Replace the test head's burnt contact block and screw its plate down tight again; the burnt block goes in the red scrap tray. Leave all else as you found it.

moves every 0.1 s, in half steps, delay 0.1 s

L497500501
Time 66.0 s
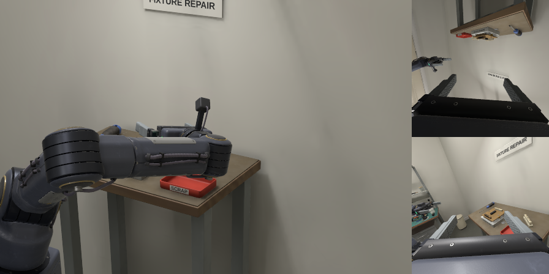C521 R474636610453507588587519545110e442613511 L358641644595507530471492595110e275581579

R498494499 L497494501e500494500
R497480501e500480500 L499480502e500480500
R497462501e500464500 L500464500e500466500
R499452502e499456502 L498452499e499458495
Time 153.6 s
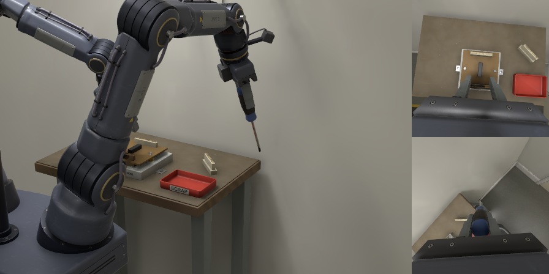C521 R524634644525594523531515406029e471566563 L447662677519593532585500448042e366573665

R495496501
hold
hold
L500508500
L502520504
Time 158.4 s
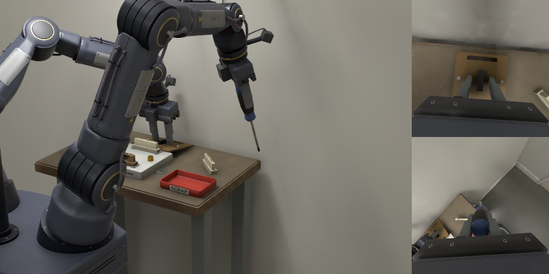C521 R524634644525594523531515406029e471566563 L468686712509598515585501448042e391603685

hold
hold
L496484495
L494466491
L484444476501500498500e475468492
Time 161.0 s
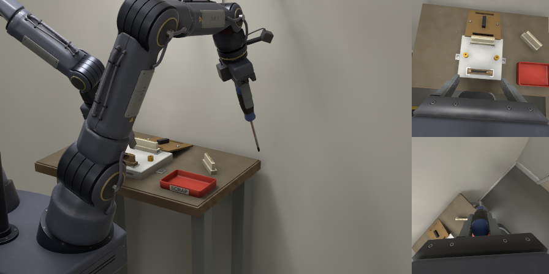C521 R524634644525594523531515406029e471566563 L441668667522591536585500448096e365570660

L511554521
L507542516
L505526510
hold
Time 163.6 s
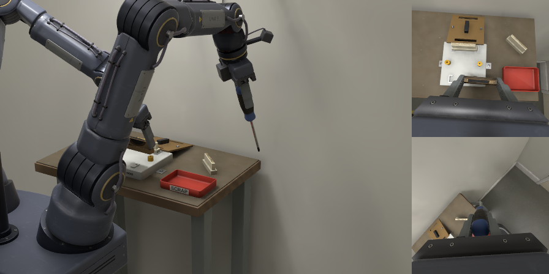C521 R524634644525594523531515406029e471566563 L456669665523591535583500444073e377575663

L597500444500510500500
L594502445500510500500
L588514450501510498500
L571528459499508497500e566542484
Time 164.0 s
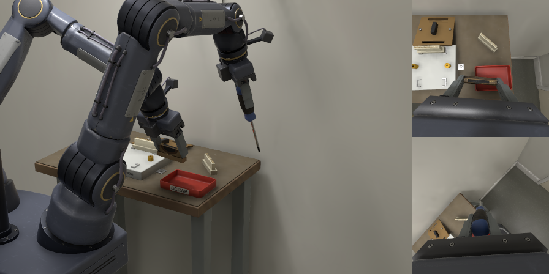C521 R524634644525594523531515406029e471566563 L480670652525591533578501438073e396582658

L544534473499506497500e546536493
L515532490
L500518500
hold
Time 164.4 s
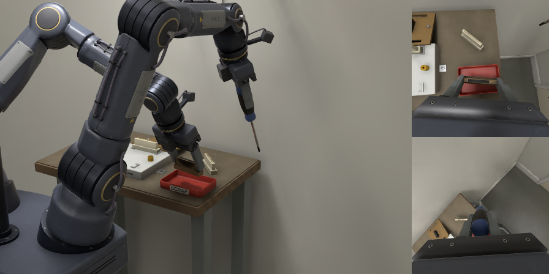C521 R524634644525594523531515406029e471566563 L488677647527591532576500435073e407588656

hold
hold
L498506499
L497518501
L497532501
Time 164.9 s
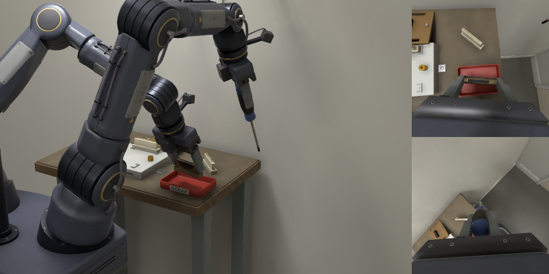C521 R524634644525594523531515406029e471566563 L488678647528591532576500435073e407589656

L497540501
L497534501
L497520501500500500512
L496510500
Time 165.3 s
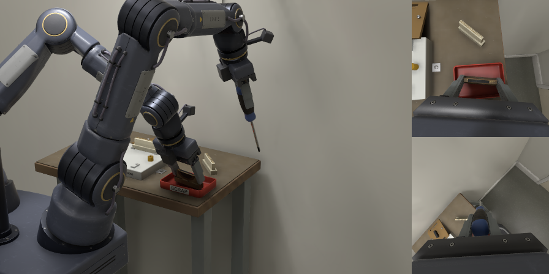C521 R524634644525594523531515406029e471566563 L488686648528591532576500435073e410592656

hold
hold
L498498499
hold
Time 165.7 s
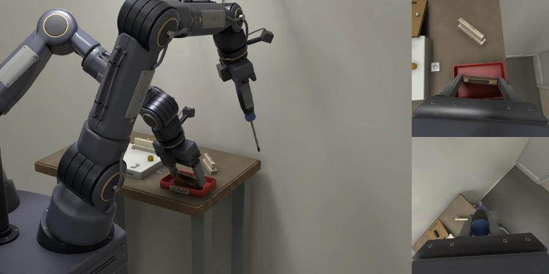C521 R524634644525594523531515406029e471566563 L488687648527591532576500435085e410592656

hold
hold
L494486494
L491472492
L488452493500504500500
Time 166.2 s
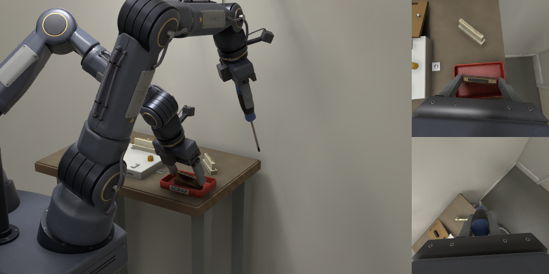C521 R524634644525594523531515406029e471566563 L488685647527591532576500435085e410592655

L487440502500512500511
L498454527500522500500e466490533
L509476550500530500500e473508549
L517486564500534500500e474518554
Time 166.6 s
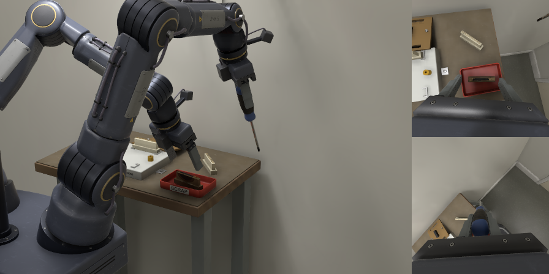C521 R524634644525594523531515406029e471566563 L487675650531591529568500427085e404587658

L517486561500536500500
L518486560500536500500
L518486560501534498500
L515488556501532498500
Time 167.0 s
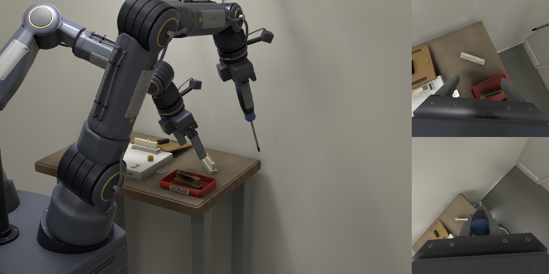C521 R524634644525594523531515406029e471566563 L491672664537591519547500412096e398591669

L513488552501530498500
L508492537500522500500
L504494524500514500500
L501496510
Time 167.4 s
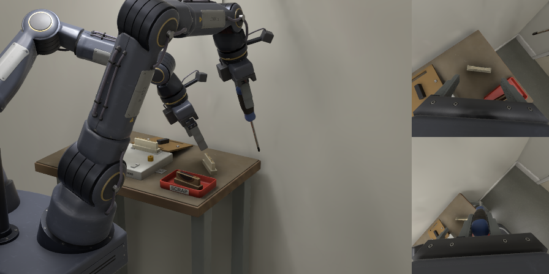C521 R524634644525594523531515406029e471566563 L494671674540591512529500404096e395597677

hold
hold
L502506501
L506518501
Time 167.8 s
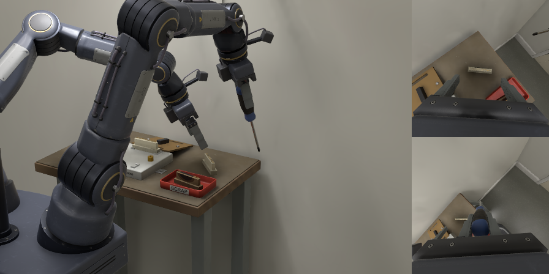C521 R524634644525594523531515406029e471566563 L495671674541591511527500404096e395598678

L514536504500502500500
L520550505e529536506
L524556507e532542505
L524554507e531540502
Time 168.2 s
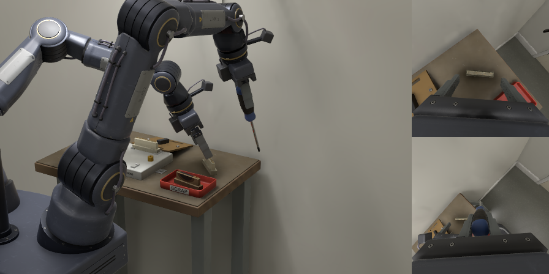C521 R524634644525594523531515406029e471566563 L499680675541591511526500404096e399602679

L516540505e525532501
L511524502e516520500
L504510500e507510500
Le503504499
